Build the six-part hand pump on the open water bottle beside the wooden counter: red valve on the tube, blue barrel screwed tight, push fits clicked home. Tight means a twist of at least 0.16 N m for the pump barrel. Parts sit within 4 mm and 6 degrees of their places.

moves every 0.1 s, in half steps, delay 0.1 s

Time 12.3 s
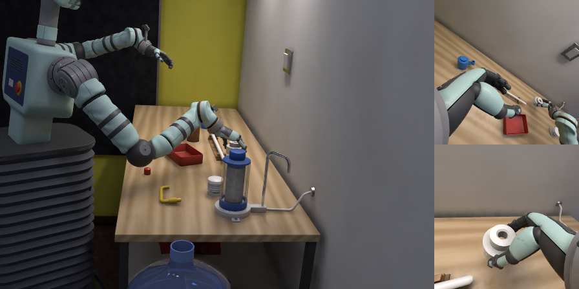C518 R527638670526585547587500451062t512501605i518577607m504574605e447627610 L453574746546532417428458444037t513485604i518436605m503436605e348575787

Rt502526498i499488499
R495496495
R484492477500504500500t502527497i500486499m500494499
R472486454500508500500t502527496i500485499m500490498
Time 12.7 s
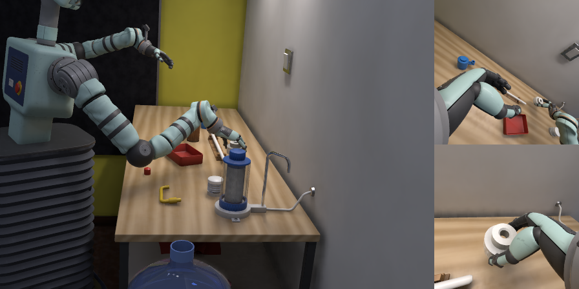C518 R527637669526585546587500451059t513505605i517577606m503576606e446627609 L453574746546532417428458444037t513485604i518436605m503436605e348575787

R460482433500512500500t502528496i500482499m500488498
R450480419500514500500e462520454
R448480413500514500500t502530495i500481499m500488499e457518449
R448480413500516500500t502532495i500480499e454518454
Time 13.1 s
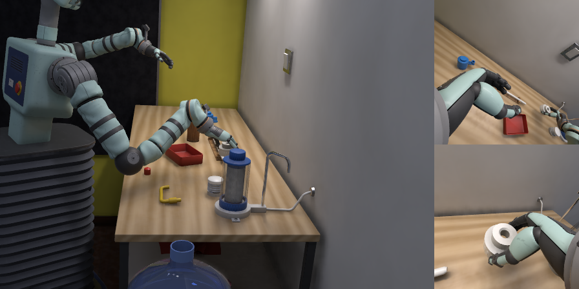C518 R518634653530584544582500443059t513505605i517576606m503576605e439631601 L453574746546532417428458444037t513485604i518436605m503436605e348575787

R450482413500516500500e453516458
R450484411500516500500t502534494i500479499m500487499e451512458
R453486407500516500500e449508458
R457488406500516502500t502536492i500477498m501486498e449504458
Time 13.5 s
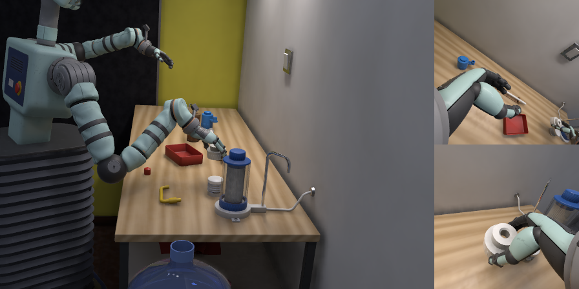C518 R507631633536584541575500434059t513505605i518576606m503575605e428635591 L453574746546532417428458444037t513485604i518436605m503436605e348575787

R459492405500516502500e449502458
R463496405500516500500t502538492i499476498e446498455
R468500402500516500500e444494455
R470502401500518500500t502540491i499475498m500485498e443490458
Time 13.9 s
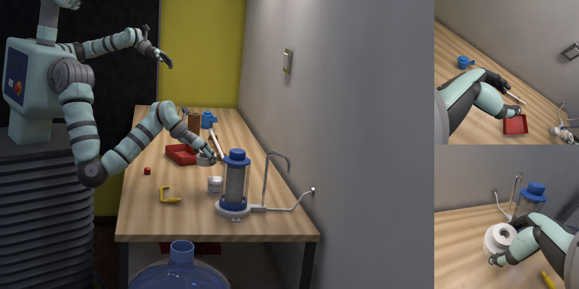C518 R499630612540584537567501425059t513505605i518576606m504575605e416635580 L453574746546532417428458444037t513485604i518436605m503436605e348575787

R472506403500518500500t503541490i499474498e444488463
R474508403500518500500t503542489i499473497m500484497e446486465
R474506401498518500500
R474506401498518500500
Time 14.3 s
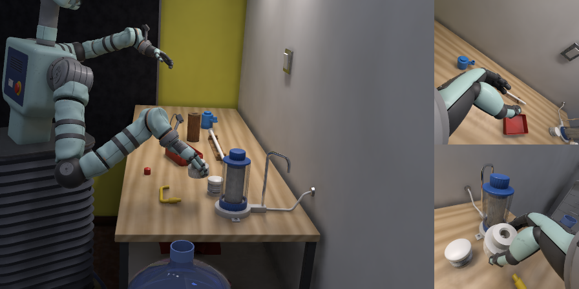C518 R494632590545584532556502417058t513505605i517576606m503575605e402632571 L453574746546532417428458444037t513485604i518436605m503436605e348575787

R474506401500518500500
R476506404500518500500
R476504402500518500500
R476504402500518500500
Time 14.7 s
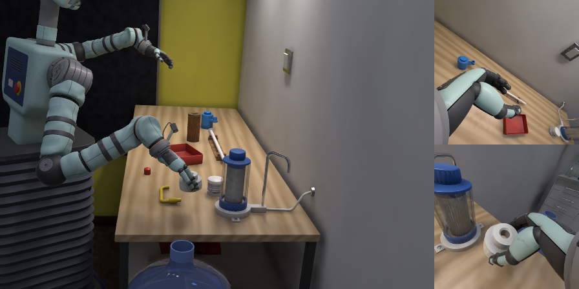C518 R489633568548584526545502410058t513505605i517576606m503575605e391629566 L453574746546532417428458444037t513485604i518436605m503436605e348575787

R478504402500518500500
R480504402498520500500e479482484
R484502401498520500500
R491500400500520500500
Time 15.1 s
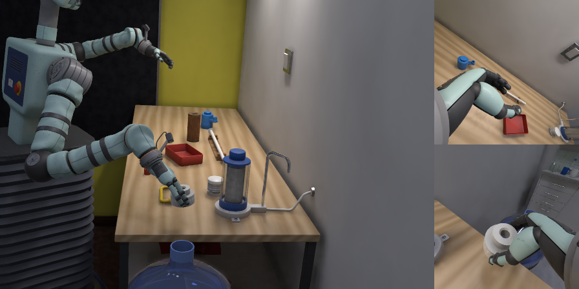C518 R484635545551584519531502405058t513505605i517576606m503576605e384625562 L453574746546532417428458444037t513485604i518436605m503436605e348575787

R497498400500520500500
R501496400498518500500
R505496401498518500500
R511496402500520500500
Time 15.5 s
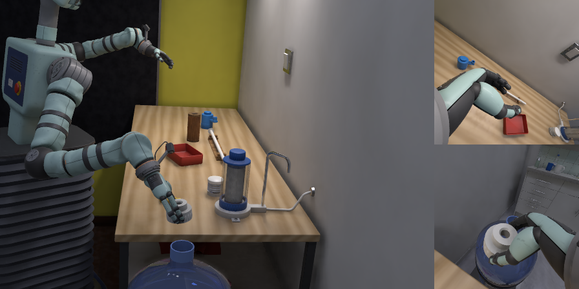C518 R484635523553584512518502402058t513505605i517576606m503576605e386621558 L453574746546532417428458444037t513485604i518436605m503436605e348575787

R513494403500520498500
R512496407498518498500
R509502431498514500500
R506508458498510500500
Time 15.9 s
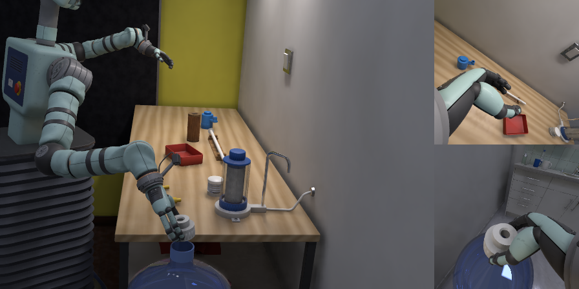C518 R487636501555584505504503400058t513505605i517576606m503576605e395616554 L453574746546532417428458444037t513485604i518436605m503436605e348575787

R501504482
hold
hold
hold
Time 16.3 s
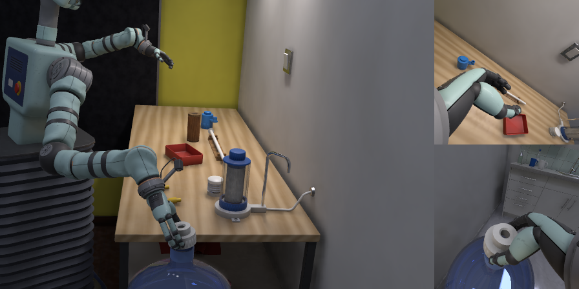C518 R488637497555584503501502400058t513505605i517576606m503576605e398615554 L453574746546532417428458444037t513485604i518436605m503436605e348575787

hold
hold
R501502504500500510500
R503506507499500518500
R503514507499500516500t502542489i500472497
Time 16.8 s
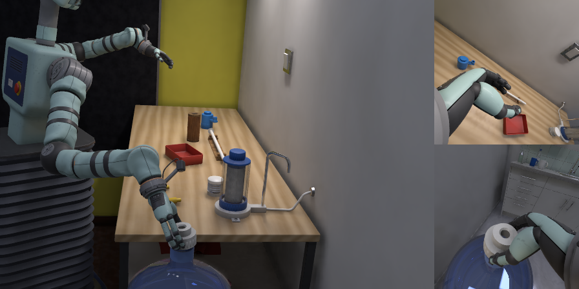C518 R488638498551586503501502400058t513505605i517576606m503576605e399615554 L453574746546532417428458444037t513485604i518436605m503436605e348575787

R501522504500500512500
R500524502
R498524502500500502500
R498520502
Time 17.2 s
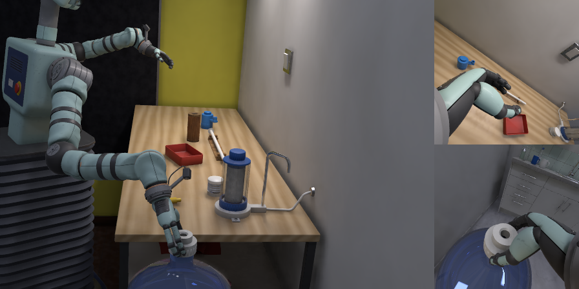C518 R489644499544590502501502400058t512505605i518576606m504576605e402614554 L453574746546532417428458444037t513485604i518436605m503436605e348575787

R500516502
R500516500
R502522500e502500500
R504524501
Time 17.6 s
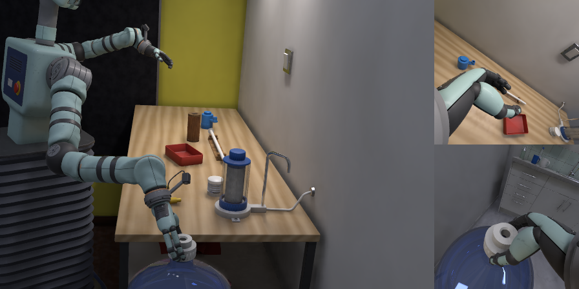C518 R488646499544590502501501400058t512506605i518576606m504576605e403616555 L452574746546532417428458444037t513485604i518436605m503436605e348575787

R504526501t504542488i499472497m500485498
R504526499
hold
hold
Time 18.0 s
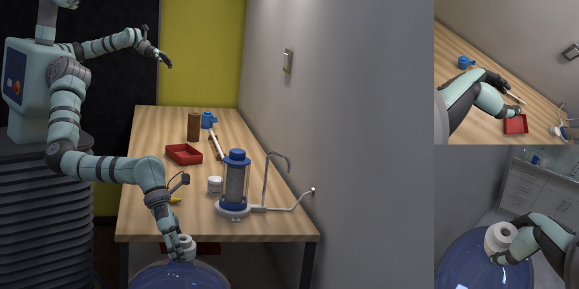C518 R488646499545589501501501400058t513507605i519577606m504577604e402615554 L452574747546532417428458444037t513485604i518436605m503436605e348576787

hold
R504520499
R502514498
R502506500
R500500500
R500494500
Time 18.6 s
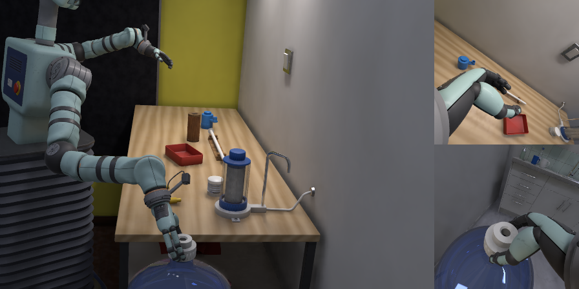C518 R488646499544590502501501400058t513507605i519578606m504577605e402615554 L453574746546532417428458444037t513485604i518436605m503436605e348576787

R498492502
R498492502
hold
R498492502
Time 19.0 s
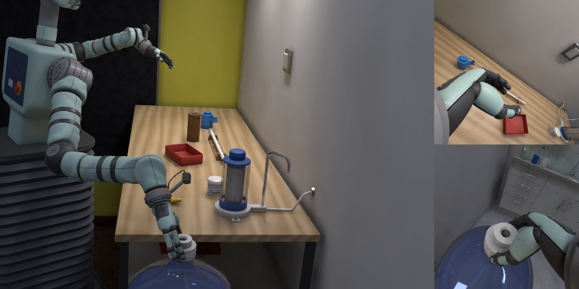C518 R488646499544590502501502400058t512507605i518577606m504577605e402615554 L453574746546532417428458444037t513485604i518436605m503436605e348575787

hold
Rt503532494i499479499m500488499
R498496502t501511500i500493501m500496500
R498498502t500499500i500501500m500501500
Rt500499500i500501500m500501500 L496498501
Rt500499500i500501500m500501500
Rt500498499i500501500m500502500
